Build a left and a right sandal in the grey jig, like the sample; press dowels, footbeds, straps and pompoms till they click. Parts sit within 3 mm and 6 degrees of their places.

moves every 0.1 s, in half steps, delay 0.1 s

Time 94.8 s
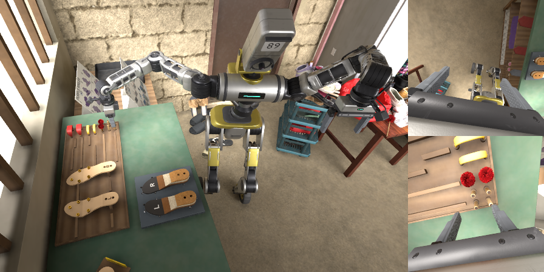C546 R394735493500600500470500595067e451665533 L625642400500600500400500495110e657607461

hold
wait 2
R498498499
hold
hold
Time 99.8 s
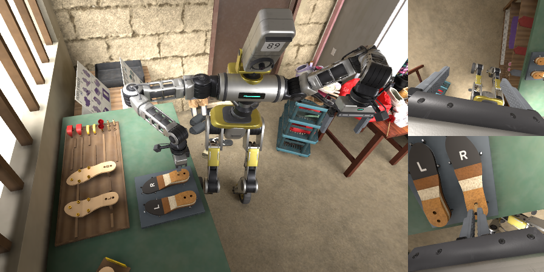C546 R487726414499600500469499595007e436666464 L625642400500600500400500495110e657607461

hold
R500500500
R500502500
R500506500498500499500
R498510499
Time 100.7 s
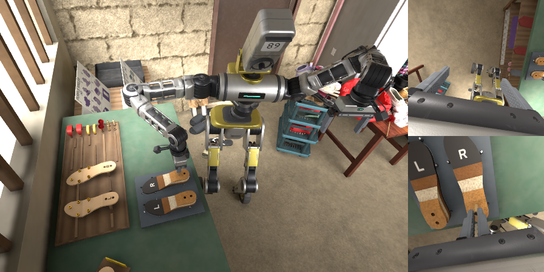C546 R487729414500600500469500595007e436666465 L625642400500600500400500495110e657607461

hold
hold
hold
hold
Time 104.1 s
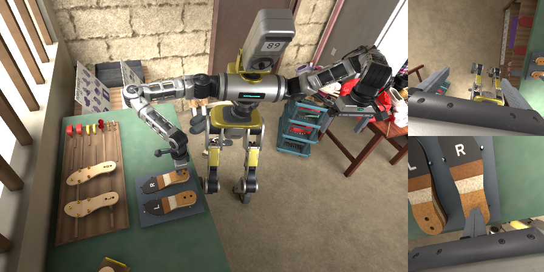C546 R487735414500600500469500595000e436667464 L625642400500600500400500495110e657607461

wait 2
R500504500
R499510502
R498518504503500499500
R496522503
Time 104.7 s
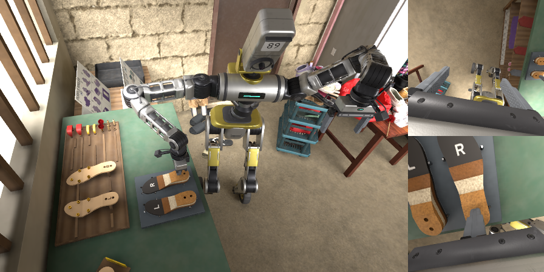C546 R487735414500600500469500595000e436667464 L625642400500600500400500495110e657607461

R495532504504500500500
R494538508
R495540509
R495534509
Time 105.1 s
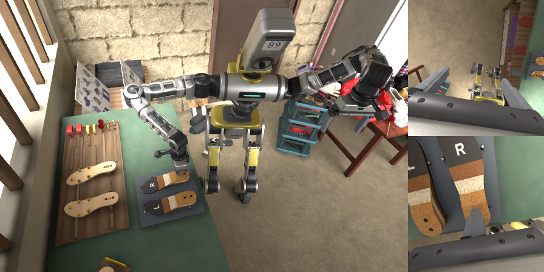C546 R487736414500600500469500595000e436667464 L626642400500600500400500495110e657607461

R497516505504500500500
R499496502503500499500
R500492500500500500500
hold
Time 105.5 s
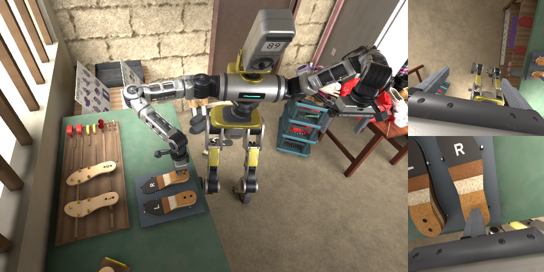C546 R487736414500600501469500595000e436667464 L625642400500600500400500495110e657607461

R501496498
hold
hold
hold
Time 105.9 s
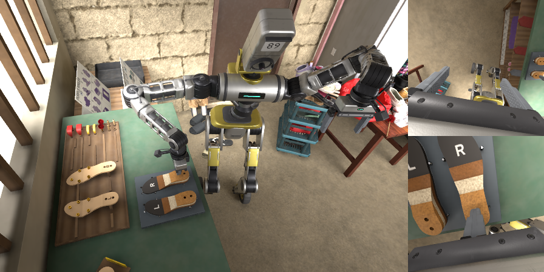C546 R487735414500600500469500595000e436667464 L625642400500600500400500495110e657607461

R495488502500500500519
R483476502
R456474507
R430480513
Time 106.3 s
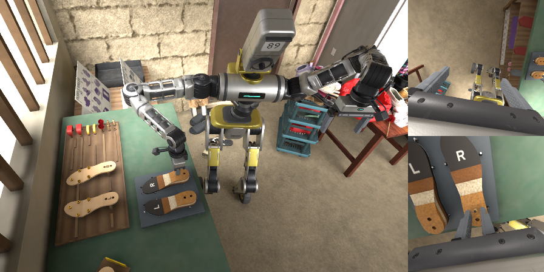C546 R484731414500600500469500595019e436666466 L625642400500600500400500495110e657607461

R413486520
R404492525
R401498530
R404500534
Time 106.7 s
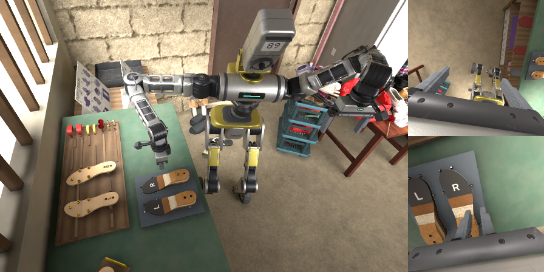C546 R464728419500600500469500595019e433664481 L625642400500600500400500495110e657607461

R406500539e504498570
R406502542e506502566
R410502548e511500562
R413502552
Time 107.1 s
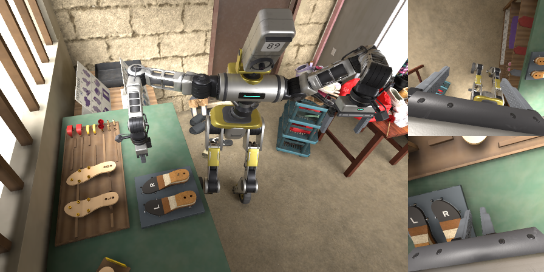C546 R443729428500600500469500595019e434663497 L625642400500600500400500495110e657607461

R416502558
R420502562500502500500
R425502567
R427502571e519500546
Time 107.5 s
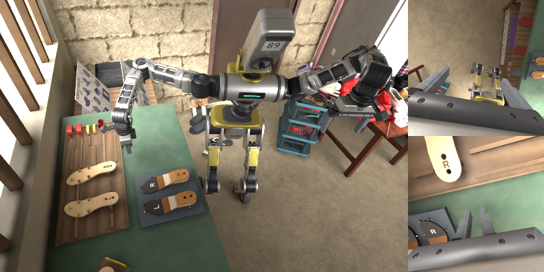C546 R425729441501600500470500595019e437662510 L625642400500600500400500495110e657607461

R432502575e520506544
R436502580
R441502584
R444502586
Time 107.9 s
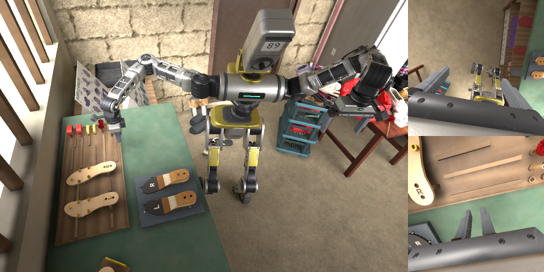C546 R410729458501600500470500595019e442662520 L625642400500600500400500495110e657607461

R450502587e524502537
R456502590e523508534
R458504593e524506533
R462506595e525502531
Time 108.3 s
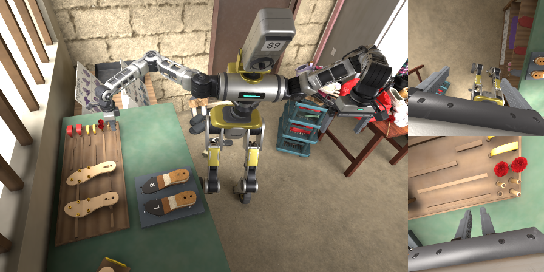C546 R399730478501600500470501595019e447662528 L625642400500600500400500495110e657607461

R467508593e522506527
R473514587
R482520565
R491522538
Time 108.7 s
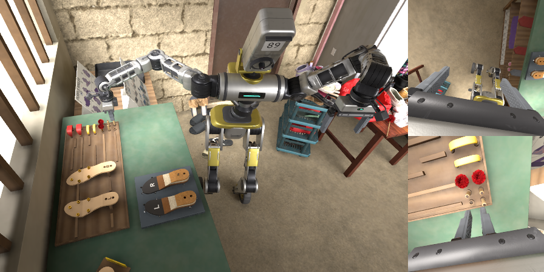C546 R392733498501600500470501595019e452663534 L625642400500600500400500495110e657607461

R496514516
R498504504
hold
hold
hold
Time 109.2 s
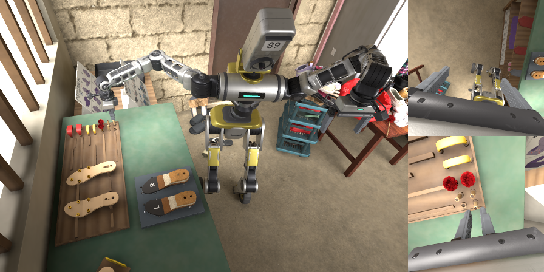C546 R391735501500600500470500595019e453664535 L625642400500600500400500495110e657607461

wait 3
R498512499
R498524499
R498526499
R498520499
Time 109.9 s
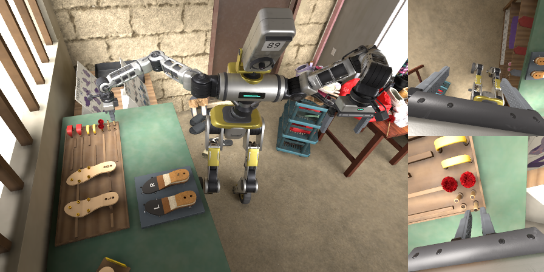C546 R391738501500600500470500595019e452665534 L625642400500600500400500495110e657607461

R500512500
hold
hold
hold
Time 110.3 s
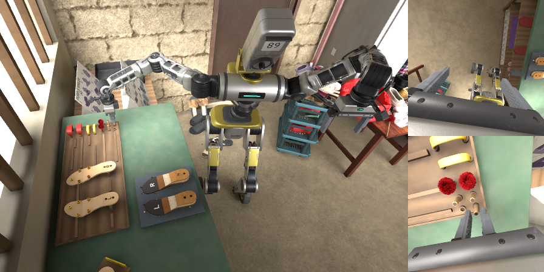C546 R391740501500600500470500595019e452666534 L625642400500600500400500495110e657607461

R500500500500500500481
hold
hold
hold
R500492500
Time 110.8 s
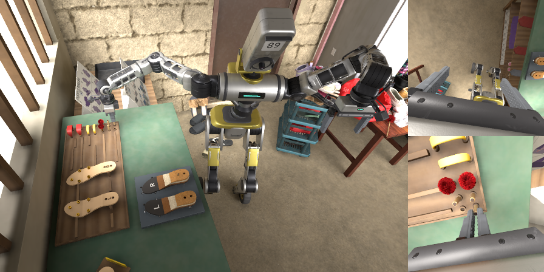C546 R391740501500600500470500595008e452666534 L625642400500600500400500495110e657607461

R500478500
R504468488
R509462464e498490499
R519466438
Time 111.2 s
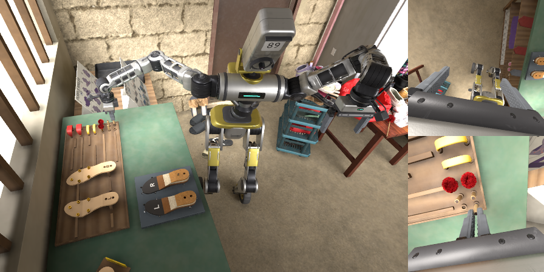C546 R391736500500600500470500595007e452664534 L625642400500600500400500495110e657607461

R527474413
R535480401
R541486399e477494470
R546490402e476500467
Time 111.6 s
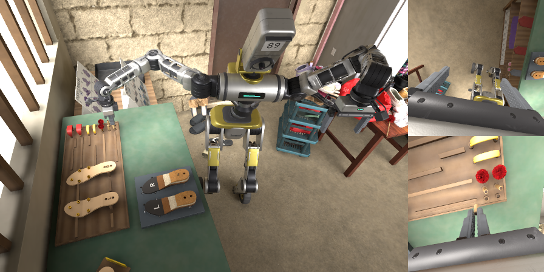C546 R397730482500600500470500595007e449661530 L625642400500600500400500495110e657607461

R551494402e475502465
R554494404e474502459
R560494410e475502458
R566492415e478500459
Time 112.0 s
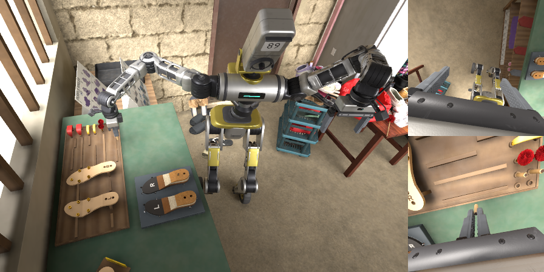C546 R408728461500600500470500595007e443661522 L625642400500600500400500495110e657607461

R570492417e477504457
R576492422
R581494427
R586494434
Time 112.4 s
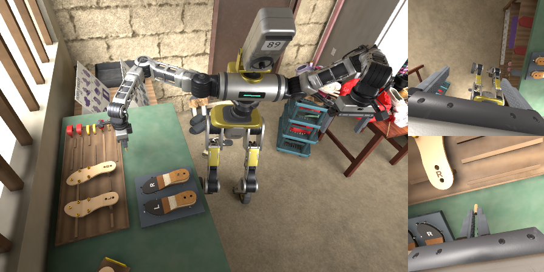C546 R424726442500600500470500595007e439661512 L625642400500600500400500495110e658606461

R590492439
R594492445e486510441
R596494450
R599492457
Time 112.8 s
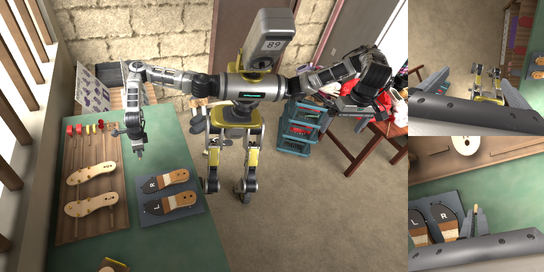C546 R444725429500600500470500595007e435662500 L625642400500600500400500495110e657607461

R602492463501498498500
R605494467
R605496471
R604498477
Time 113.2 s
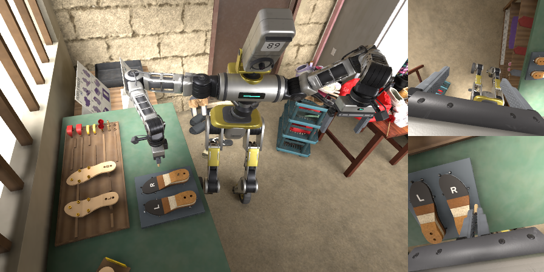C546 R467723420500600500469500595007e433663484 L625642400500600500400500495110e657607461

R605502484
R589510490
R560518493e512504446
R534516495
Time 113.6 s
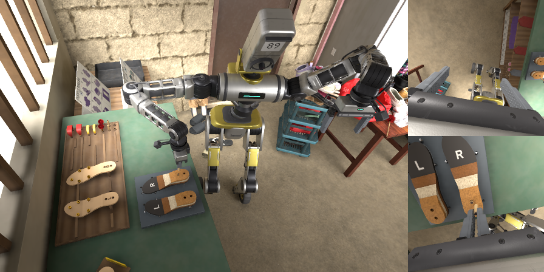C546 R489724417500600500469500595007e436666465 L625642400500600500400500495110e657607461

R514508498
hold
hold
hold
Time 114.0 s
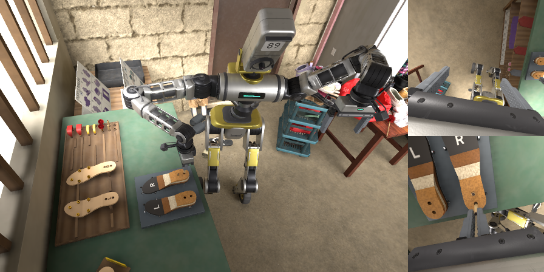C546 R494726416501600500469500595007e437666461 L625642400500600500400500495110e657607461

hold
R498504499497500501500
R496508498
R498512499498500499500
R501514498
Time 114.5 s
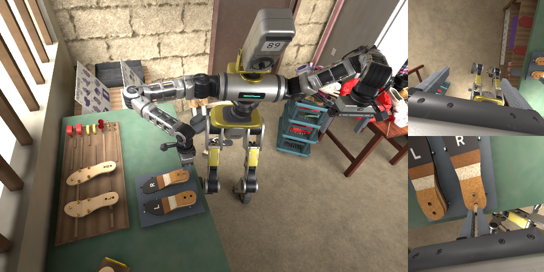C546 R493727416500600499469501595007e437666461 L625642400500600500400500495110e657607461

R500514500
R500514500
R500512500
hold
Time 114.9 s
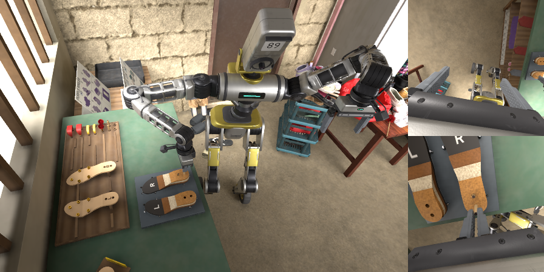C546 R493730416501600499469501595007e437667461 L625642400500600500400500495110e657607461

hold
hold
hold
R500514500
R500528500
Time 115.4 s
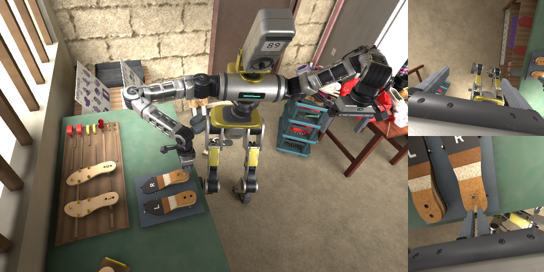C546 R494731416501600499469502595007e437667461 L625642400500600500400500495110e657607461

R500530500
R500524500
R500514500
hold
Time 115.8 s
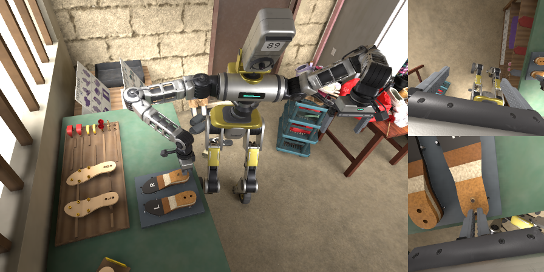C546 R493737416501600499469501595007e437668461 L625642400500600500400500495110e657607461

hold
R500502500500500500510
hold
hold
hold
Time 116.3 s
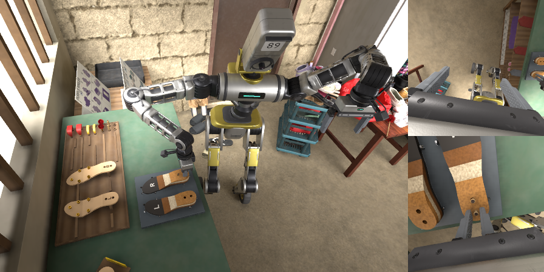C546 R493737416501600499469501595017e437669461 L625642400500600500400500495110e657607461

R500498500
R500488500
R500480500
R500486500
hold
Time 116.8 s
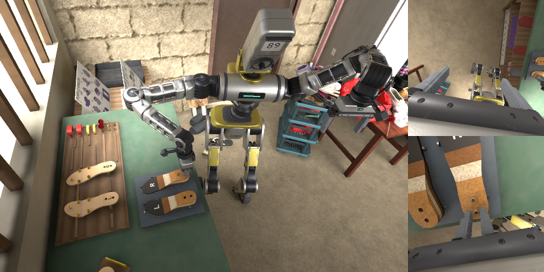C546 R493735416501600499469502595017e437668461 L625642400500600500400500495110e657607461

hold
R500500500500500500483
hold
hold
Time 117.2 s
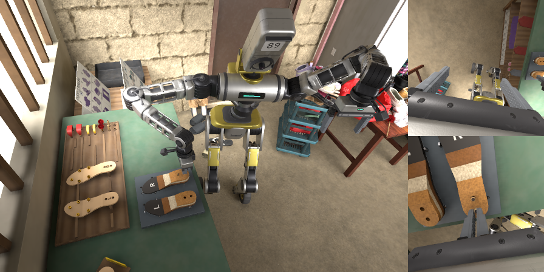C546 R493734416501600499469502595000e437668461 L625642400500600500400500495110e657607461

hold
R500502500
R502506501502500501500
R502510501504500502500
R499516502
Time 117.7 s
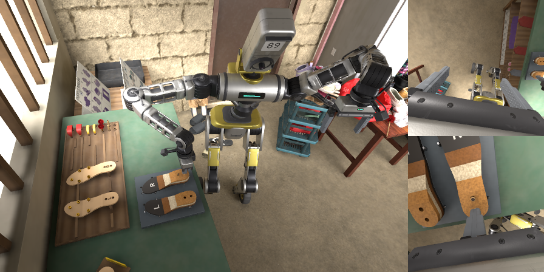C546 R494735416500600499469501595000e437668461 L625642400500600500400500495110e657607461

R497522505502500501500
R495532506504500500500
R495538506
hold
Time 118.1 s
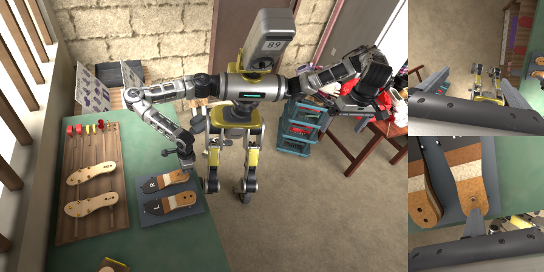C546 R494736416500600500469500595000e438668460 L626642400500600500400500495110e657607461

R494534508
R497516505
R499496502502500501500
R500492500
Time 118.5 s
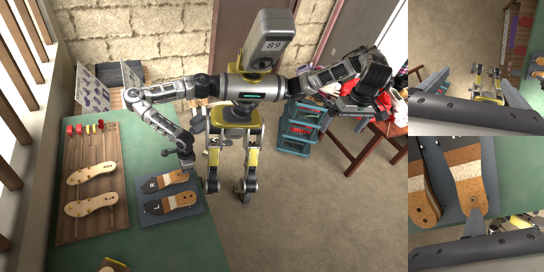C546 R494736416500600501469499595000e438669460 L625642400500600500400500495110e657607461

R500494500498500499500
hold
hold
R494488499500500500519
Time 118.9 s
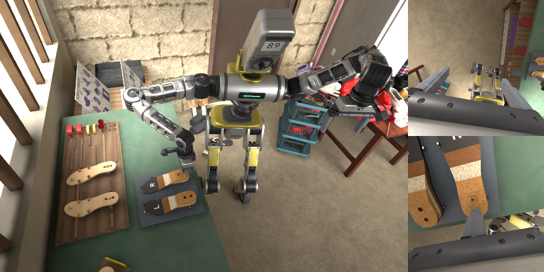C546 R494735416500600500469500595000e438668460 L625642400500600500400500495110e657607461

R482476500
R456472502
R428478503
R410484508
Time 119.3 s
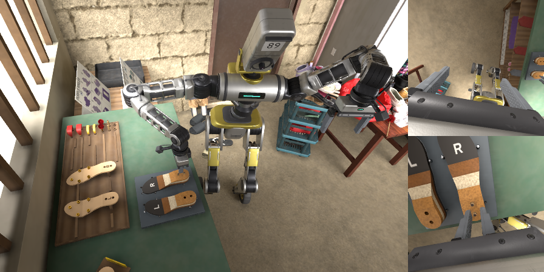C546 R487730416500600500469500595019e436667465 L625642400500600500400500495110e657607461

R401490512
R399496517
R400500520e495492570
R401500525e500494565
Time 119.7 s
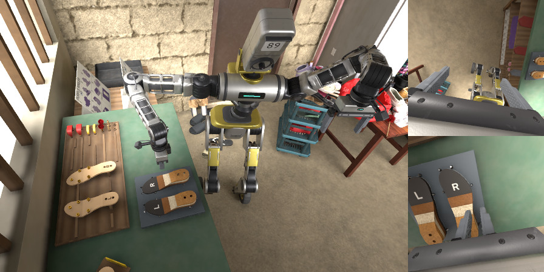C546 R465728419500600500469500595019e433663482 L625642400500600500400500495110e657607461

R401500530e504496558
R403502535e506496557
R406502542
R410502548500502500500
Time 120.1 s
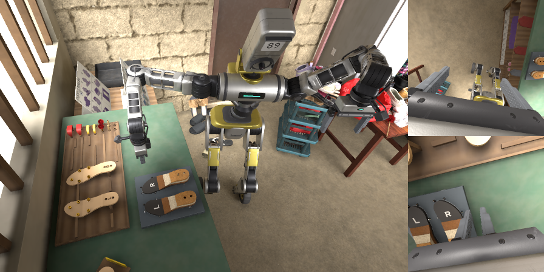C546 R443728426500600500469500595019e434662496 L625642400500600500400500495110e657607461

R413502552
R414502557
R417500561e514500543
R421500565e515502541
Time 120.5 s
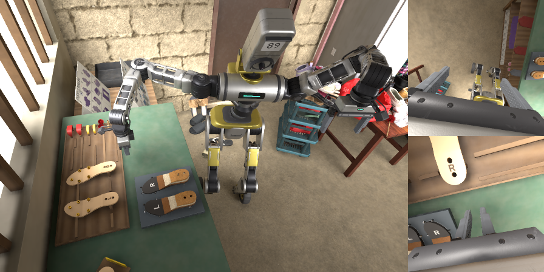C546 R423729438501600500470500595019e437660507 L625642400500600500400500495110e657607461

R426500570e516500540
R432502575e516498538
R434502579e517496536
R440502581e517500533
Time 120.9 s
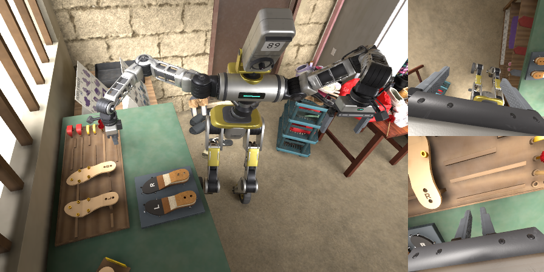C546 R407729454501600500470501595019e440661516 L625642400500600500400500495110e657607461

R442502585e517498532
R446502587e517502529
R451502590e514506525
R457508588e515504523
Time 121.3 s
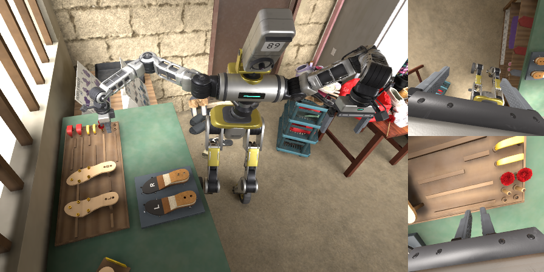C546 R394729473501600499470501595019e444661523 L625642400500600500400500495110e657607461

R461514584e514508521
R472518562
R484522539
R494516517
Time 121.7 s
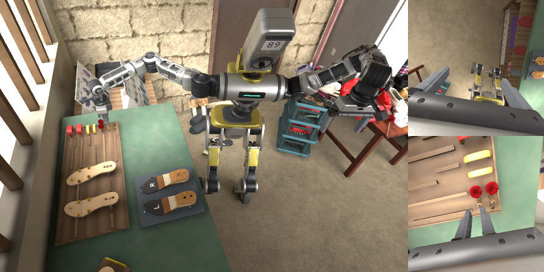C546 R387733489501600500469501595019e446662527 L625642400500600500400500495110e657606461

hold
hold
hold
R500514500502502501500
R500528500
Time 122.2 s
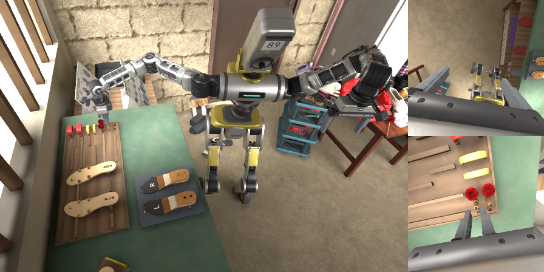C546 R386734490500600500469500595019e446663527 L625642400500600500400500495110e658606461

R500530500
R500524500
R500514500
hold
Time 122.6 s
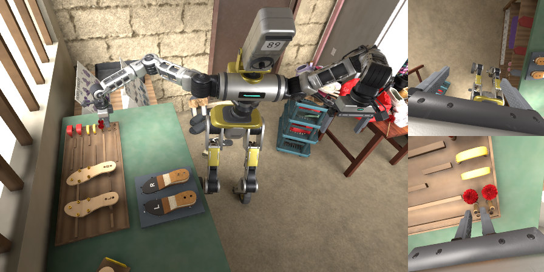C546 R386740490500600500470500595019e446665526 L625642400500600500400500495110e658606461

hold
hold
R500500500500500500481
hold
hold
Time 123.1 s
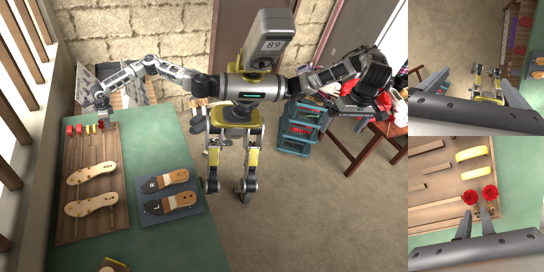C546 R386740490500600500470500595009e446665526 L625642400500600500400500495110e658606461

hold
R500492500
R500480500
R506468489
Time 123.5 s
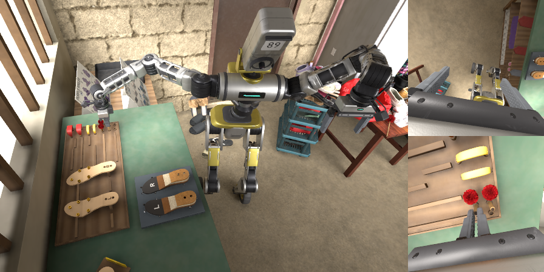C546 R386739490500600500470500595007e446665526 L625642400500600500400500495110e658606461

R516462470
R529464445e499486497
R540472422e494494490
R550482409
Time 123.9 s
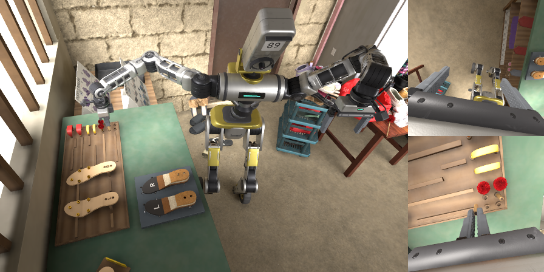C546 R391731482500600500470500596007e446661526 L625642400500600500400500495110e657607461

R553488406
R558492406
R561494408e483502471
R562494411e482508466
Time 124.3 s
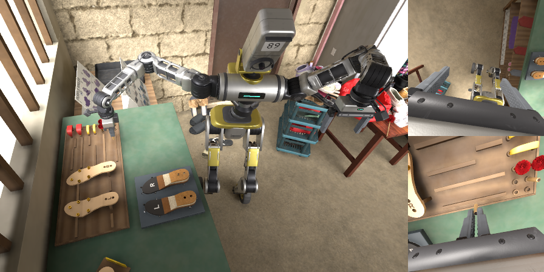C546 R403729461500600501470499595007e443659521 L625642400500600500400500495110e657607461

R563494413e478504455
R566494415e479506453
R571494415
R572494418
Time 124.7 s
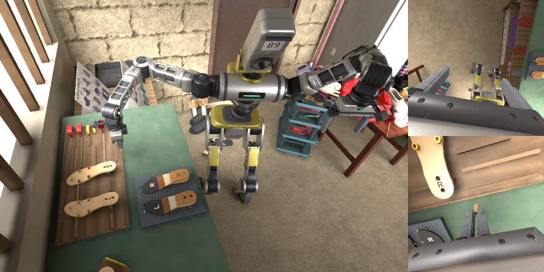C546 R418727442500600501470499595007e438661511 L625642400500600500400500495110e657606461

R574494421
R576494422
R579494426
R581494430
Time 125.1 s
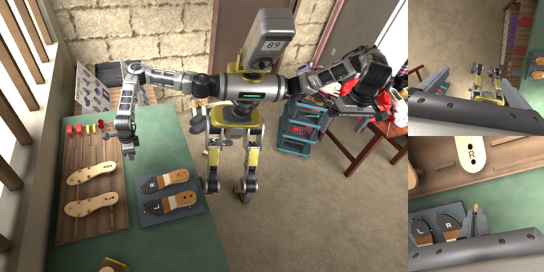C546 R435726424500600501470499595007e434661497 L625642400500600500400500495110e657607461

R583494430
R585494431
R586494434
R589494438
